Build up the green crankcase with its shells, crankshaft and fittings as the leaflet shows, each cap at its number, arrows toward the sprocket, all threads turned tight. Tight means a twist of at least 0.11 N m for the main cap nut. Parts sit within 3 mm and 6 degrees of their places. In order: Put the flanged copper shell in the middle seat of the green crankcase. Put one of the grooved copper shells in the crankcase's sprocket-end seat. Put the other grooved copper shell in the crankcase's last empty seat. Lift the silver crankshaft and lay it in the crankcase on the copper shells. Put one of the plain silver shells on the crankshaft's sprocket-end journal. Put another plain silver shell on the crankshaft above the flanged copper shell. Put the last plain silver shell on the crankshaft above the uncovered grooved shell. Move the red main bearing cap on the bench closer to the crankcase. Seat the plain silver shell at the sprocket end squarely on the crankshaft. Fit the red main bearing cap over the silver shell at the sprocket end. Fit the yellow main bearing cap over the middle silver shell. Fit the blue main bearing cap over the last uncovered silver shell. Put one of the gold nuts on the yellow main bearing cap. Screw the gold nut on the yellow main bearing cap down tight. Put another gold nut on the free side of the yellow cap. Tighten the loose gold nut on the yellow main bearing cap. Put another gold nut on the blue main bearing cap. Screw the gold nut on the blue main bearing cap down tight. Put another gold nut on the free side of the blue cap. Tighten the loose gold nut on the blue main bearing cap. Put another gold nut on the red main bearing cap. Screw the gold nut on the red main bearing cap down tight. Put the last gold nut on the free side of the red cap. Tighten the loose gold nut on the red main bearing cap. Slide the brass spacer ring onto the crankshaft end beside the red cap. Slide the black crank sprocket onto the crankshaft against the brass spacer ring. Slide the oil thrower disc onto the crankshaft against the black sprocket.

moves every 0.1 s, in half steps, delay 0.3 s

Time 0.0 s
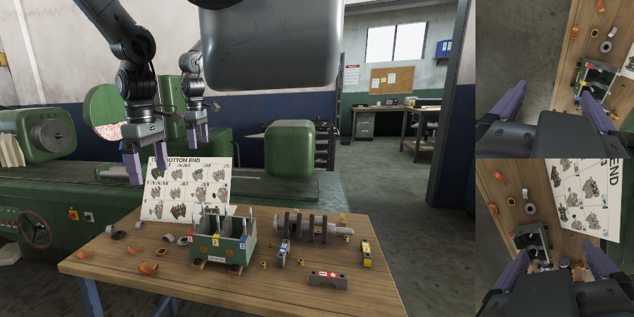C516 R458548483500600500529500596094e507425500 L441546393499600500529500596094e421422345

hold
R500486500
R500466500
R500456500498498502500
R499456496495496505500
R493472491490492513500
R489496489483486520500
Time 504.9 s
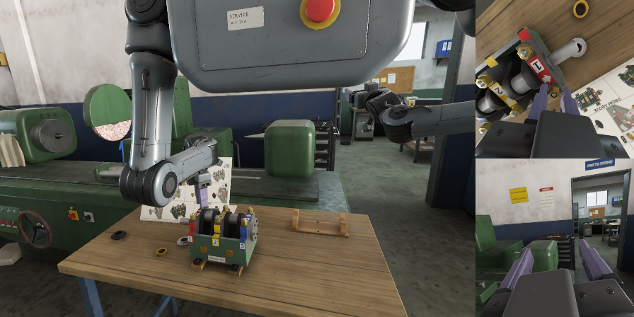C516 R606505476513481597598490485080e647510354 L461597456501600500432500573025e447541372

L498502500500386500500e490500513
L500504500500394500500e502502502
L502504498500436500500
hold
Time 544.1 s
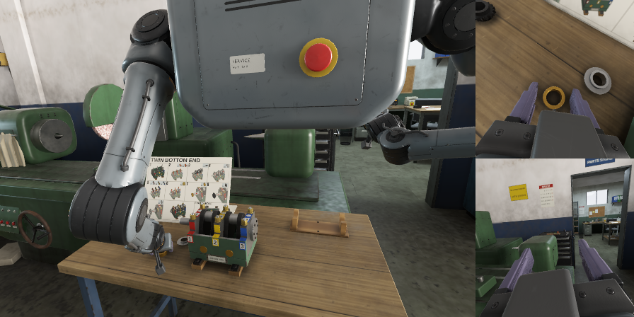C516 R606519476513481597598490485080e647524354 L421636446486571569598500520047e444540338

hold
L500492500
L500474500
L502460502499498492500
L507458505497498477500
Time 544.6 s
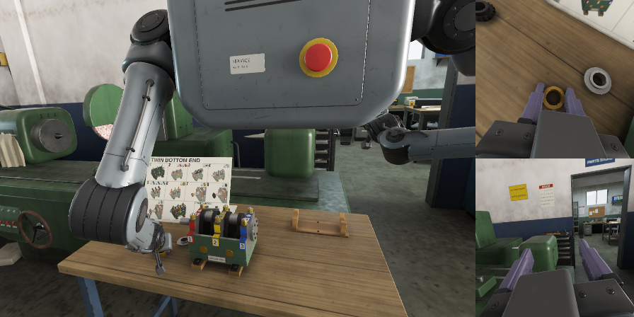C516 R606519476513481597598490485080e647524354 L421636446486571569598500520037e444540338

L511462509493500463500
L510468513490500452500
L512470516489498448500
L514474516487498446500
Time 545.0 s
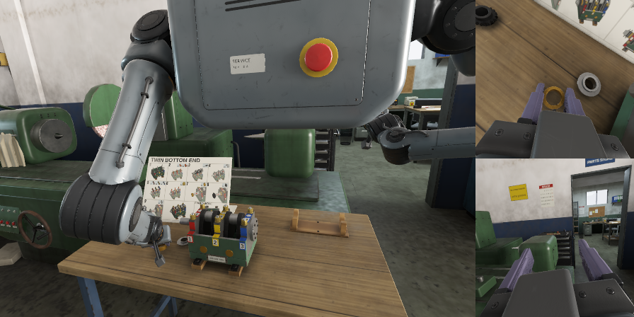C516 R606519476513481597598490485080e647524354 L422628446491573568597492521037e442537335

L516476514485498446500
L514476516483498445500
L512478514481498445500
L512478514481498447500
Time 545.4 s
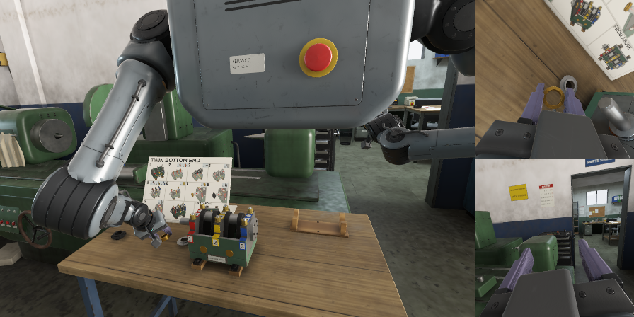C516 R606519476513481597598490485080e647524354 L424622449518576562588459524037e430536340

L514476514479500447500
L514476514479500447500
L514476516478500449500e446490576
L516478514476502449500e433474580
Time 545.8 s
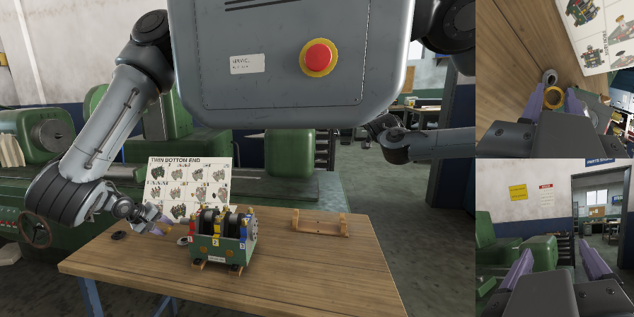C516 R606519476513481597598490485080e647524354 L428617452548571553565431533037e418537352

L515482510478502453500e439472579
L515488508481502461500e460480571
L518498502486502472500e477488555
L518508498492502485500e492496529
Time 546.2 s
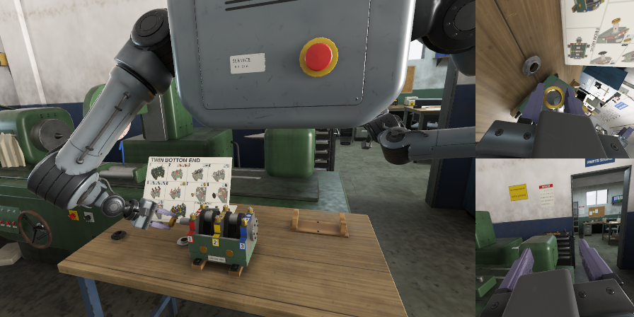C516 R606519476513481597598490485080e647524354 L431612455573554541534418546037e406535369

L515514496e503502510
L508508497e504502501
Le502500498
hold
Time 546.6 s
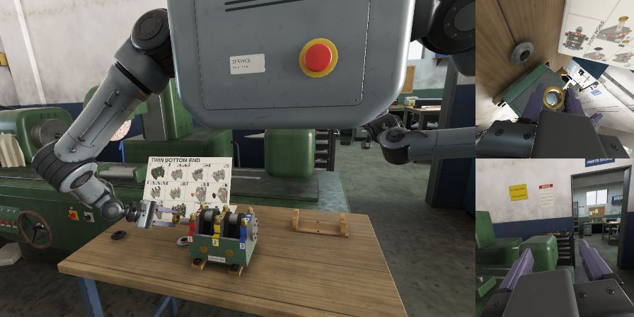C516 R606519476513481597598490485080e647524354 L435611456584541535517418555037e400532380

hold
L502500500
L506500497
L509500495
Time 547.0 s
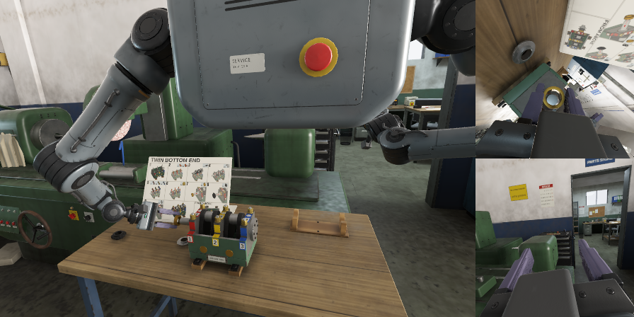C516 R606519476513481597598490485080e647524354 L436612455584541535517418555037e401533381

L509500495
L510500497
L510500497
L510500497
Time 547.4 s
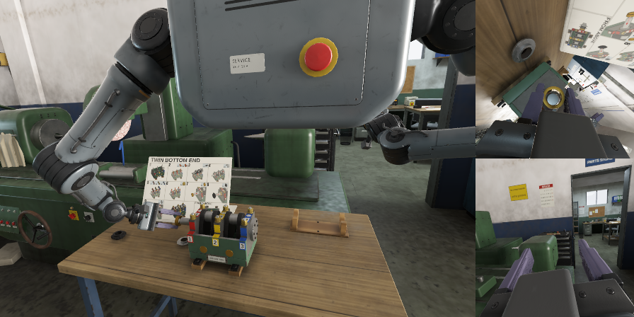C516 R606519476513481597598490485080e647524354 L438612454584541535517418555037e401533379

L512500498
L514502498
L512502498
L510502499
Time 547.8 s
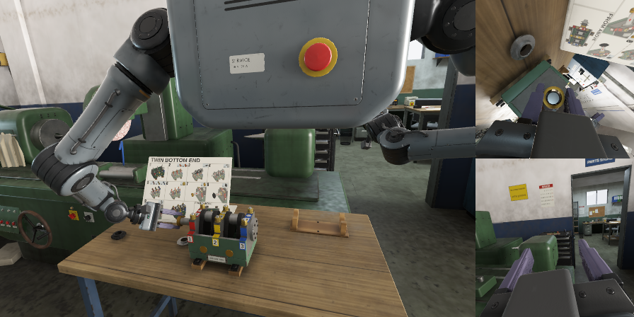C516 R605519476513481597598490485080e647524354 L439612454584541535517418555037e402534378

L512502500
L514502498
L514502498
L512502500
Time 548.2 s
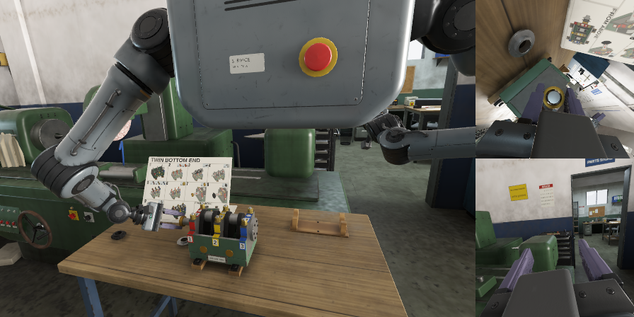C516 R606519476513481597598490485080e647524354 L442612453585541535517418555037e403534376

L512502500
L514502498
L514502498
L512502500
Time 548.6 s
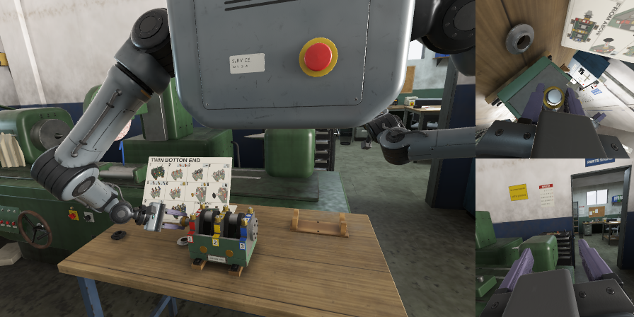C516 R606519476513481597598490485080e647524354 L444612452585541535517418555037e404535375

L512502500
L514502500
L514502498
L512502500
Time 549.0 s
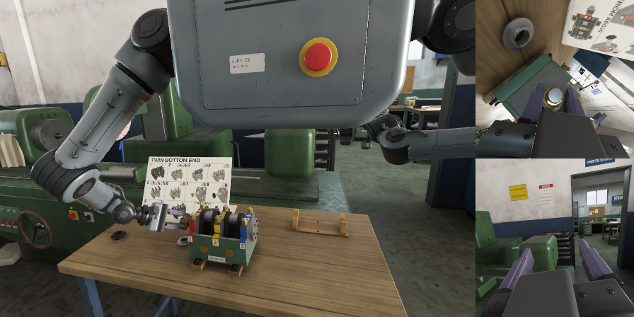C516 R606519476513481597598490485080e647524354 L446612452585541535517418555037e405535373

L512502500
L512502500
L514502498
L514502498
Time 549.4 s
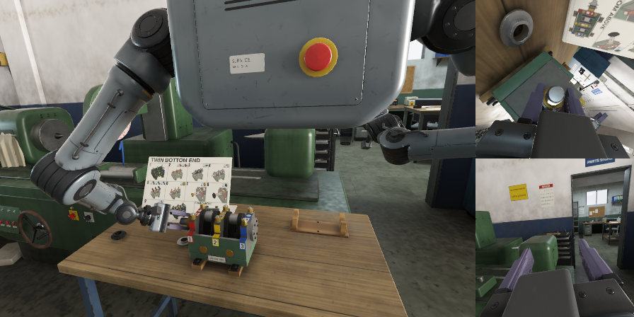C516 R606519476513481597598490485080e647524354 L448612451585541535517418555037e406536371

L512502500
L512502500
L514502500
L512502500
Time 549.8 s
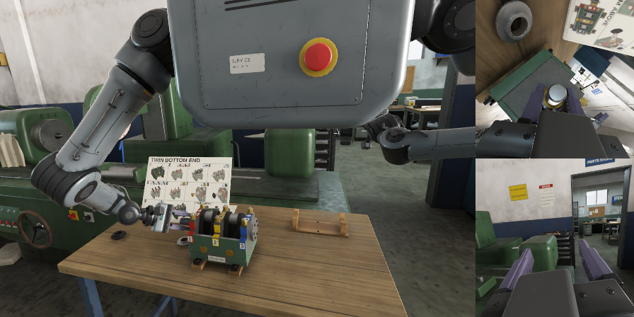C516 R606519476513481597598490485080e647524354 L451612450585541535517418555037e407536370

L502500500
hold
hold
hold
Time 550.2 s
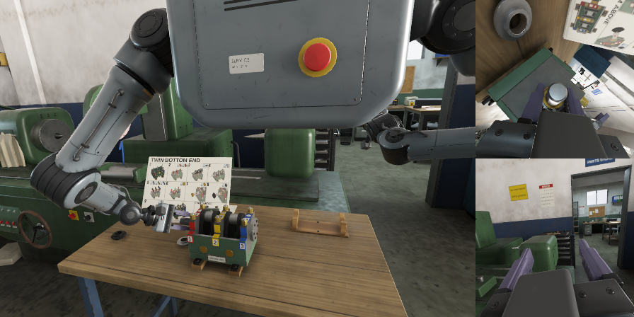C516 R605519476513481597598490485080e647524354 L452612450584541535517418555037e408537369

hold
hold
L502502502500500500539
hold
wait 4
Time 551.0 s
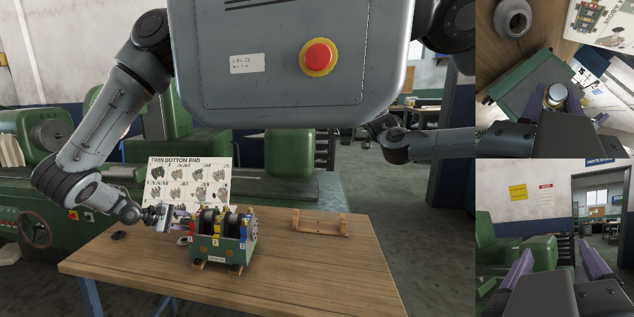C516 R606519476513481597598490485080e647524354 L452612450584541535517418555037e408537369

hold
hold
L496498497
L483492492
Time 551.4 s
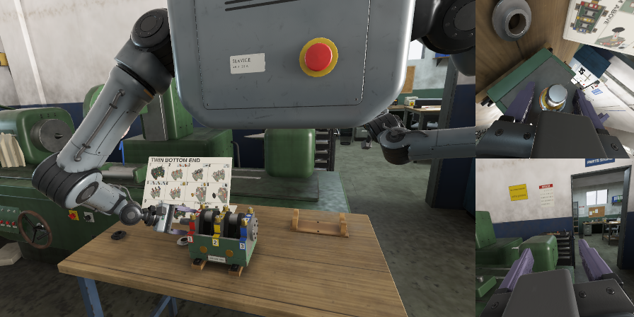C516 R606519476513481597598490485080e647524354 L452612450584541535517418555075e408537369

L463488491504500503500
L437492500514502514500
L420498512525506525500
L408506522534510533500
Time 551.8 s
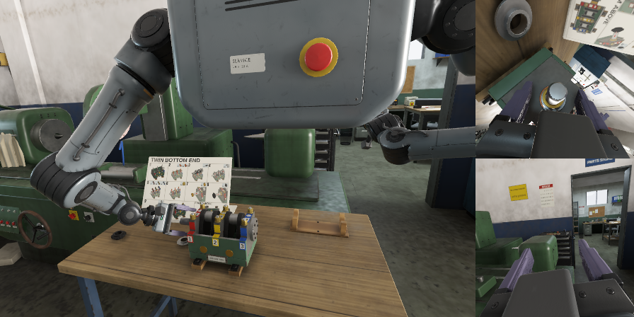C516 R606519476513481597598490485080e647524354 L451611449584541535517418555076e407536369

L403512530539512539500
L401514533540514546500
L401516535540516548500
L400518537540516548500
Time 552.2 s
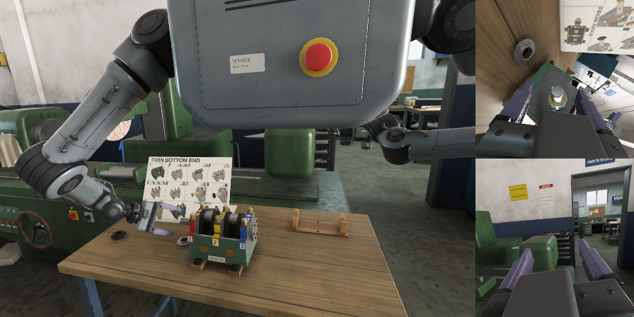C516 R606519476513481597598490485080e647524354 L431611452577550540537414535076e399528370

L400518537538518549500
L400518537536518551500
L400518539535520553500
L402520538531520553500
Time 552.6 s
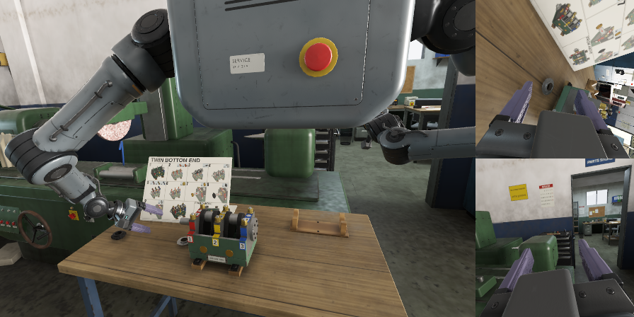C516 R606519476513481597598490485080e647524354 L412614459564560548565424507076e394524374

L402522538529520552500
L402524538527520554500
L411526535524518549500
L436526524517514537500
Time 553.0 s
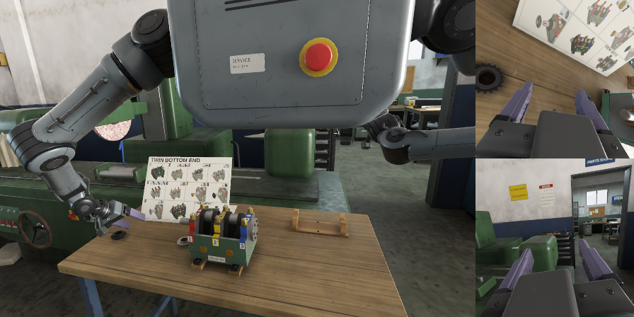C516 R606519476513481597598490485080e647524354 L390619468547568557588457478076e390520381

L462522515509508523500
L485514506503502510500
hold
hold
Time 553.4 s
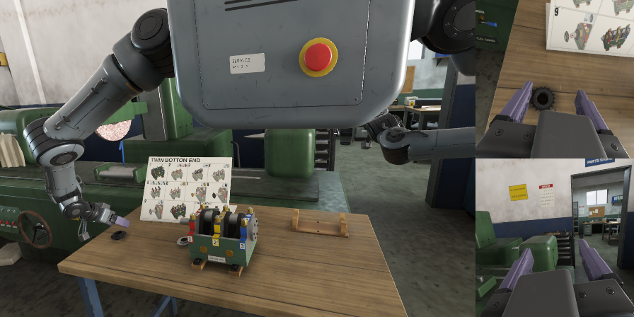C516 R606519476513481597598490485080e647524354 L371624475531570564592495461076e391521391

hold
L498508498500494500500
L495518495500488500500
L497532496500490500500
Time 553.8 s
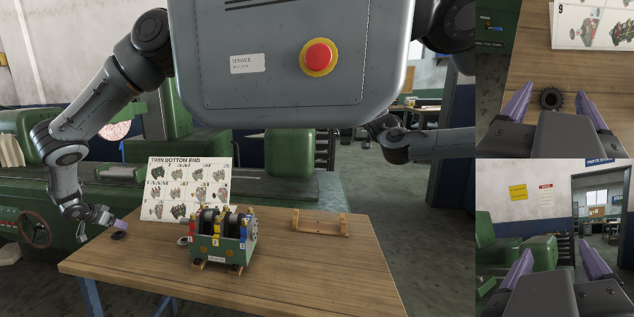C516 R606519476513481597598490485080e647524354 L369625476529571565591500459076e391522393

L498538500500494500500
L500534502
L498528500
L498516500
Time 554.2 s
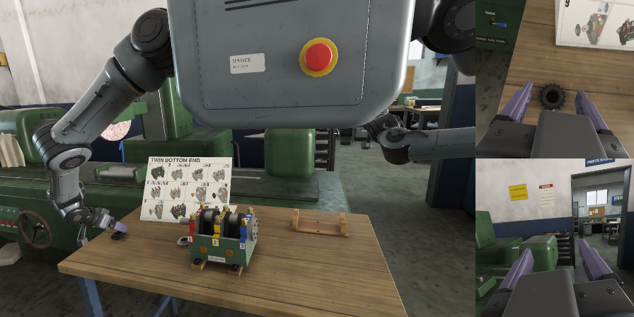C516 R606519476513481597598490485080e647524354 L368630475525571566594500465076e393525393

hold
hold
L500480500
L502460500
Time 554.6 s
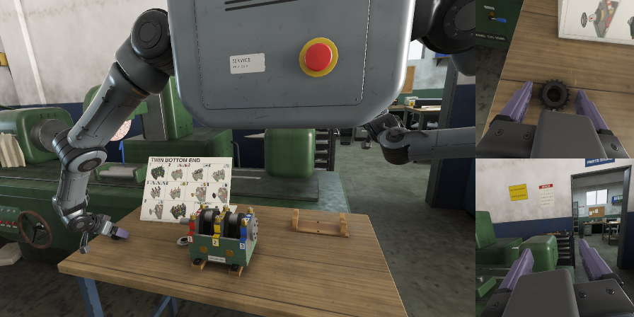C516 R606519476513481597598490485080e647524354 L368635475524571566594500466076e397528400

L498452500
L500456500
L502472502502500500500
hold
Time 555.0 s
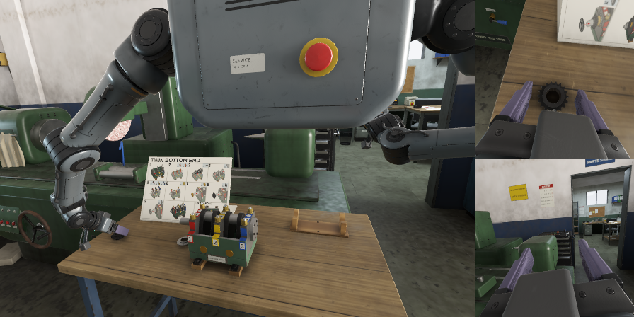C516 R606519476513481597598490485080e647524354 L368631475524571566594500466076e395526394

hold
hold
L502512500500506500500
L502524498498510500500
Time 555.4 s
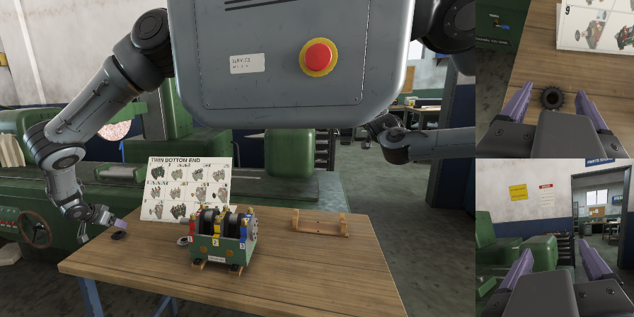C516 R606519476513481597598490485080e647524354 L368625475524571567594500466076e392523388

L502532502
L500536500500502500500
L500536498
L498528500
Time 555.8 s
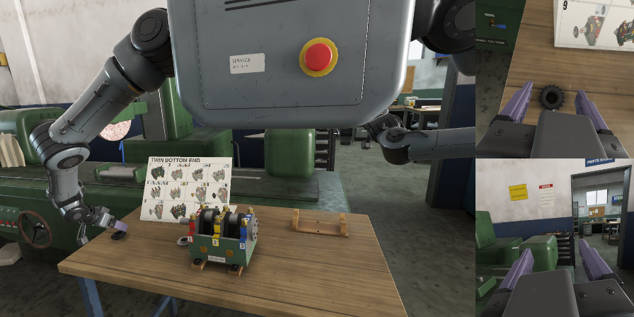C516 R606519476513481597598490485080e647524354 L369628475526571565593500463076e393524393

L498514502
hold
hold
hold
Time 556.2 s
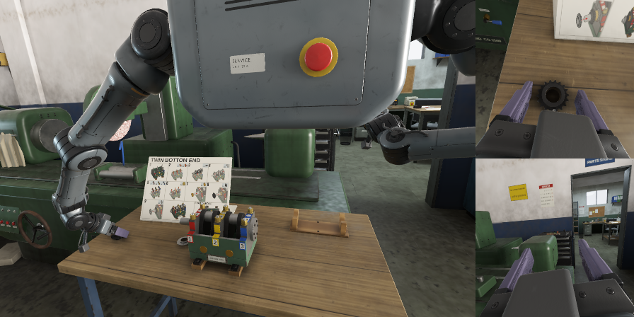C516 R606519476513481597598490485080e647524354 L369635475527571565592500461076e398528403

L502482500
L502460500
L498452498500502500500
L500456500
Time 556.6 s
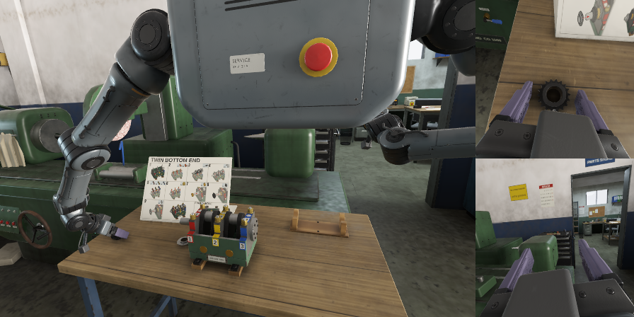C516 R606519476513481597598490485080e647524354 L369635475527571565592500462076e398528403

L501472504
hold
hold
hold
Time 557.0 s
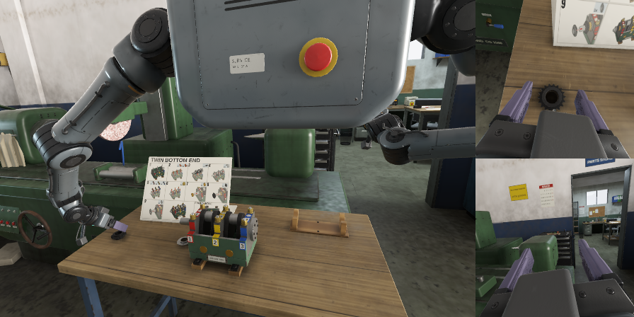C516 R606519476513481597598490485080e647524354 L369626475527571565592500461076e392523392

L500510500500494500500
L500522502500490500500
L500532502502492500500
L498538500
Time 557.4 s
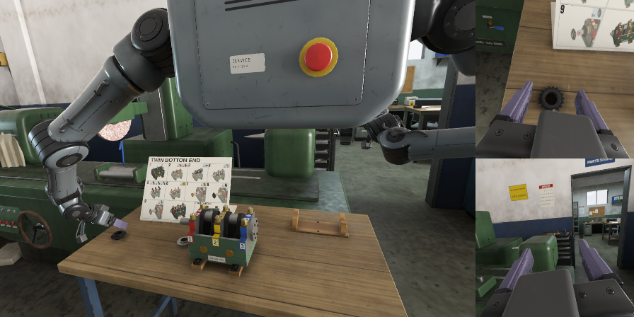C516 R606519476513481597598490485080e647524354 L369626475526571565593500463076e392523391

L498536498500498500500
L500528500
L500516500
hold
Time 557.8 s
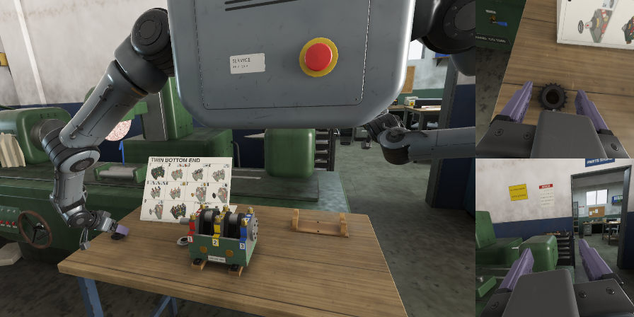C516 R606519476513481597598490485080e647524354 L369633476524570567594500466076e396528397

hold
L500480500
L500460500
L496452497498500502500
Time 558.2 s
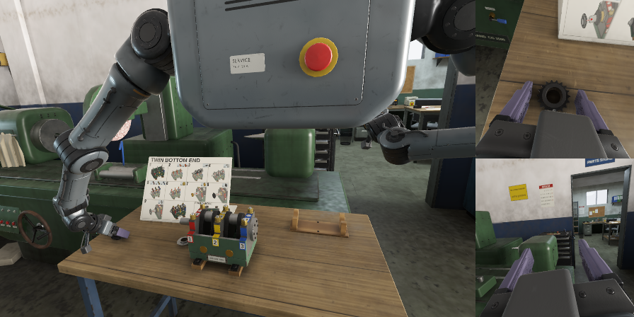C516 R606519476513481597598490485080e647524354 L369636476524570567594500466076e398529400

L500456500
L502472502500502500500
hold
hold
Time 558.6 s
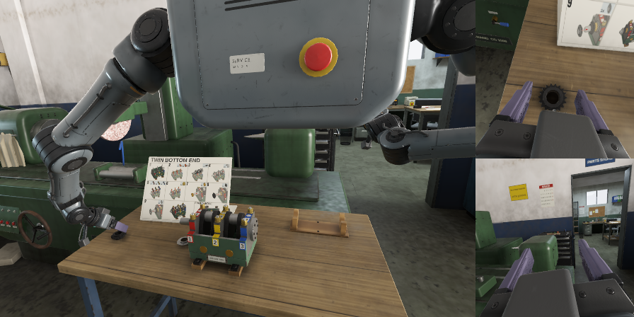C516 R606519476513481597598490485080e647524354 L368626475523571566594500467076e393524389

hold
L501516506
L503532508500498498500
L503536506
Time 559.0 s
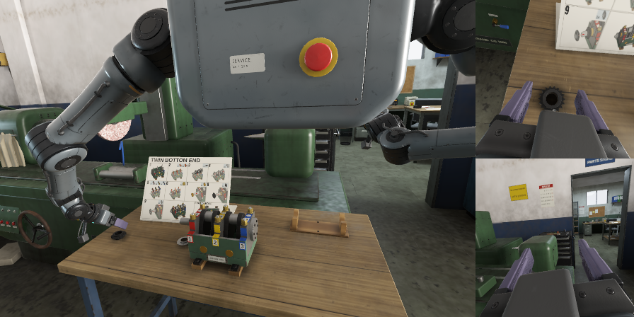C516 R606519476513481597598490485080e647524354 L368625476524571566594500466076e392523389

L500536500
L498532500
L500526500
L500516500
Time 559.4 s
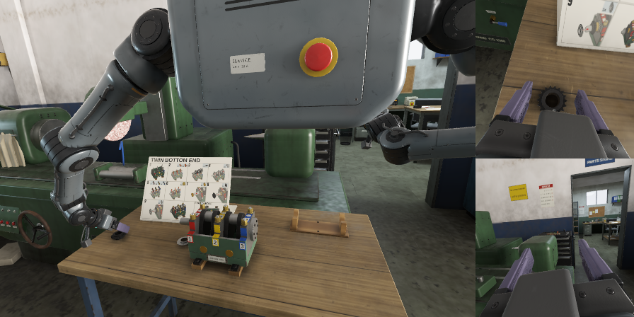C516 R606519476513481597598490485080e647524354 L369633477524571567594499466076e396527397

hold
hold
hold
L500500500500500500460
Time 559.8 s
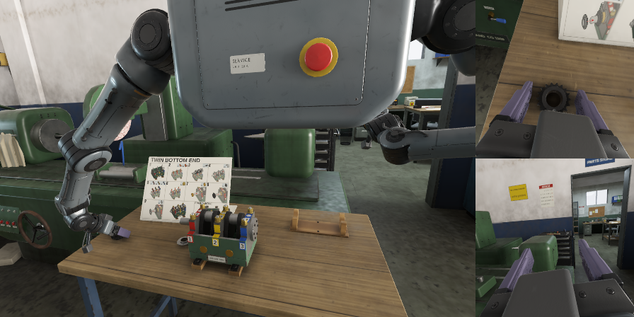C516 R606519476513481597598490485080e647524354 L369636477524571567594499466076e399529403

L500500500500500500460
L500500500500500500460
hold
L500500500500500500460
L500500500500500500490
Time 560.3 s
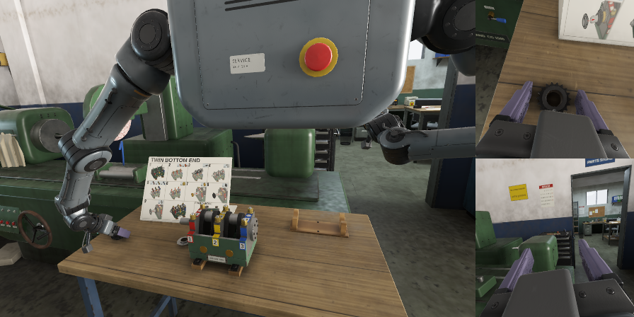C516 R606519476513481597598490485080e647524354 L369636477524571566594499466071e399529403

L500498500500500500490
L500484500500500500490
L502466500500500498500
L515456496497498490500
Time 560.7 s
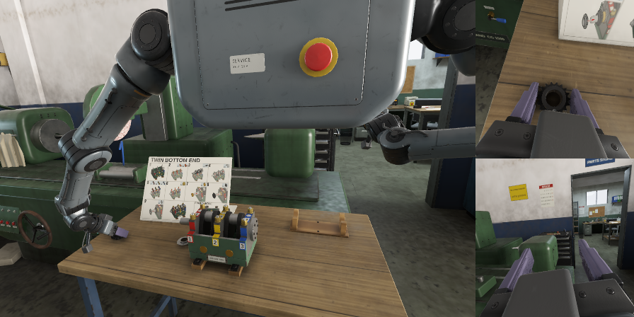C516 R606519476513481597598490485080e647524354 L369636477524571566594499466056e399529402

L531454492493494479500
L559456481485486462500
L582458474477480447500
L595464470470480440500
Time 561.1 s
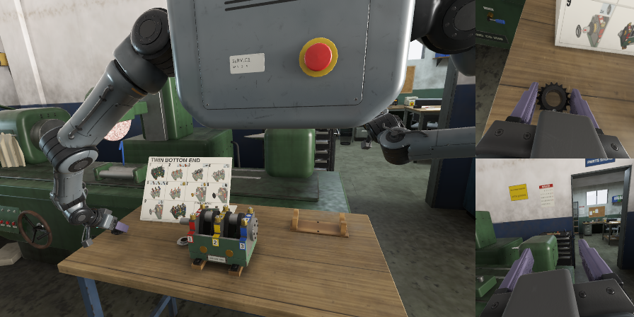C516 R606519476513481597598490485080e647524354 L371629476527571565595494468056e395526394

L597468470468480437500
L597472470464480437500
L599474469460480436500
L599472471458480438500
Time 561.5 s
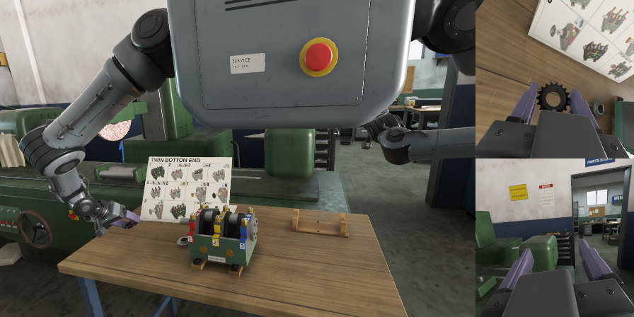C516 R606519476513481597598490485080e647524354 L391619470548567556585447491056e393525383

L599474469457482442500
L599476469455486444500e516516500
L599478471455488446500e506508503
L588484473460490454500e504506503
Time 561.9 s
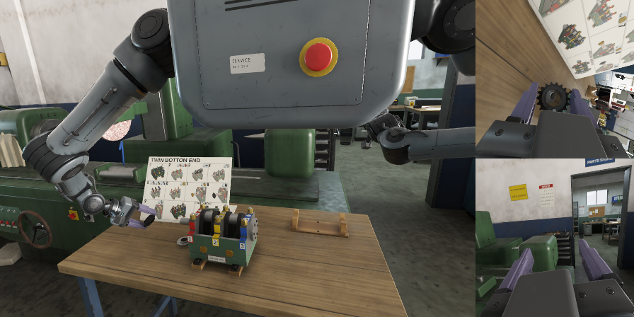C516 R606519476513481597598490485080e647524354 L413613462569557545552418524056e397529381

L574494475466494463500e507506505
L551506482481496479500e504504503
L527514491e504504499
L511510495500500498500e504504501
